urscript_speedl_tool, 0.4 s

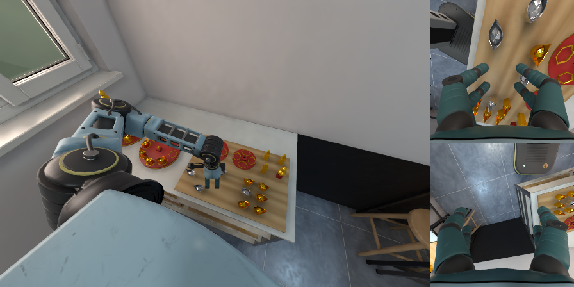R 443 333 -90, 0 100 1, -81 0 59, 112, tips 19 -66 131, 19 66 131, -19 66 131, -19 -66 131. L -12 587 263, -1 100 1, 1 -1 100, 43, tips 19 30 131, 19 -30 131, -19 -30 131, -19 30 131. Base. Head 36 52. Camera 1454, 0 79 62, 100 0 0

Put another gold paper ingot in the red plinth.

speedl(in_tool([0.000, -0.001, 0.000, 0.00, 0.00, 0.00]), a=5) # right
rq_move(0) # right
set_thumb([0.000, 0.000, 0.000]) # right
set_index([0.000, 0.000, 0.000]) # right
set_middle([0.000, 0.000, 0.000]) # right
set_ring([0.000, 0.000, 0.000]) # right
speedl(in_tool([-0.205, -0.118, 0.012, 0.00, 0.00, 0.33]), a=5) # left
rq_move(156) # left
set_thumb([0.000, 0.000, 0.000]) # left
set_index([0.000, 0.000, 0.000]) # left
set_middle([0.000, 0.000, 0.000]) # left
set_ring([0.000, 0.000, 0.000]) # left
set_base([0.000, 0.000, 0.000])
set_head([0.00, 0.00])
